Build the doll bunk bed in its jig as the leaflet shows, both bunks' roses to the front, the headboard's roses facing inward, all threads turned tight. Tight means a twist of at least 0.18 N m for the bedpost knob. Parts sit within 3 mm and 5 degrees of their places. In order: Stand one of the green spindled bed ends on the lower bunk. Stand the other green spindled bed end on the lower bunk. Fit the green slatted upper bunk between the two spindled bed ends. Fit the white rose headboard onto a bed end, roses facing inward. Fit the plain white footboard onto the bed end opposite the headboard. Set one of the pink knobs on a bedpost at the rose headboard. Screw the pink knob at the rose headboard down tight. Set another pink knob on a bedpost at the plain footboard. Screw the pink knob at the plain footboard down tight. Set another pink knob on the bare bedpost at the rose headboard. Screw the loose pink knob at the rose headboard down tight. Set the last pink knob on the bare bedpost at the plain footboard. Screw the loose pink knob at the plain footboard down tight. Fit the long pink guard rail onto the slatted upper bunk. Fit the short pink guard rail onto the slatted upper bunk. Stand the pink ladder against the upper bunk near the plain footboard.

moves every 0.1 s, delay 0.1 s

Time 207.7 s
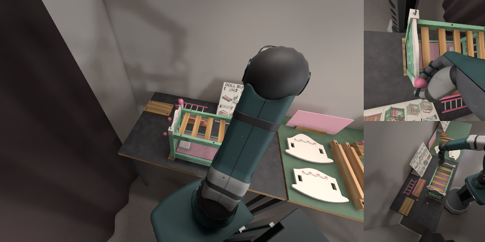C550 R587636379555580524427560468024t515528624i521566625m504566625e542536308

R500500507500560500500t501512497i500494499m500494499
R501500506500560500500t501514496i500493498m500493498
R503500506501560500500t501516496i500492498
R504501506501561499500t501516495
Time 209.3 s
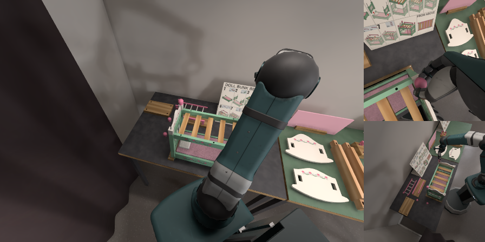C550 R588637379440580497580560504023t515528624i522566625m504566626e551539312

R498500494500561500500
R497500494500561500500
R496500495500561500500
R494500496499561501500
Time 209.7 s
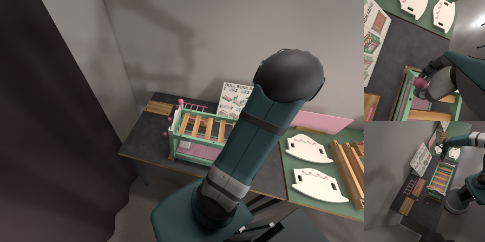C550 R588637379459580545554560442023t515528624i522566625m504566626e547536306

R494500497499561501500
R493500499500561500500
R494500500500556500500
R496500500500536500500
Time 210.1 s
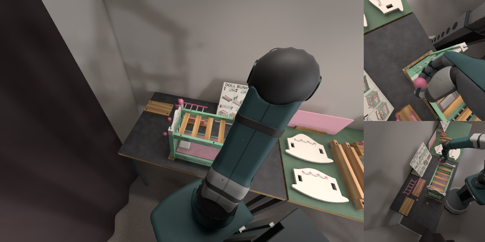C550 R587637379508580560490560421023t515528624i522566625m504566626e543534304

R499500500500514500500
hold
R500500499500500500500
Rt500512497i499494498m501495498
R501499499500497500500t500504499i500498499m500498499
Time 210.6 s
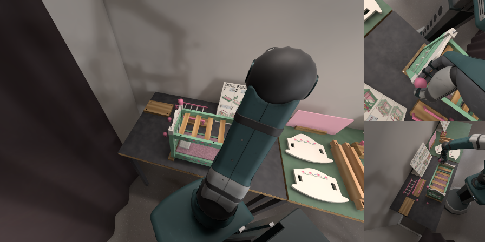C550 R587637379520580557473560425023t515528624i522566625m504566626e542534305

R501498499500493500500t500499500i500501500m500501500
R502497499500482500500t500497500i500503500m500504500
R503497499500470500500t500496500i500504500m500505500
R505498500501456500500
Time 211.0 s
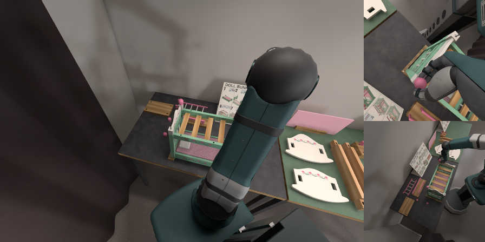C550 R587636378513580558482560422027t515526624i522569625m504567626e542534304

R506499501501446500500
R507500502500441500500m500501500
R506500504500440500500
R504500505500440500500
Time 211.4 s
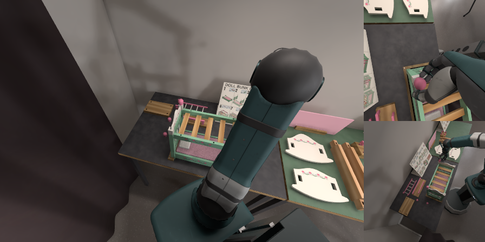C550 R588636379471580552539560430033t515523624i522571625m503571626e545535305

R503500506500440500500
R502500506501440500500i499500500m501500500
R501500506501440500500
R499500507501440500500
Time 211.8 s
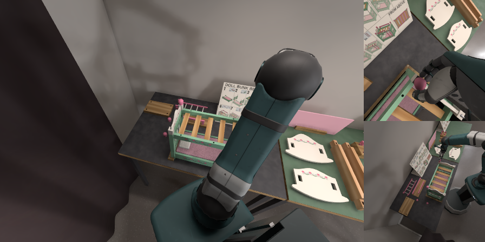C550 R588636379441580511578560484034t515523624i522571625m504571626e549538309

R497499507500440500500
R496500505500440500500
R496500504500440500500
R495500503500440500500
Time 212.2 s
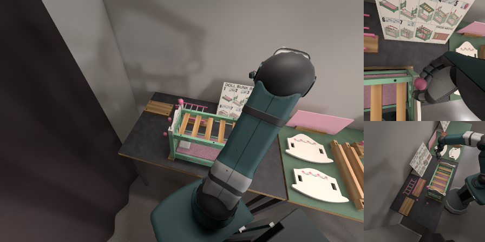C550 R588636380449580467567561543034t515523624i521571625m504571626e551541315

R493500502500441500500
R493500501500441500500
R494499500500440500500
R494499498500440500500
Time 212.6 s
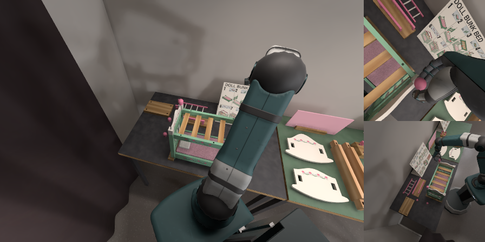C550 R587636380498580440502560580034t515523624i521571625m504571626e550542318

R494500497500440500500
R495500495500441500500
R496500495500440500500
R498500494500440500500
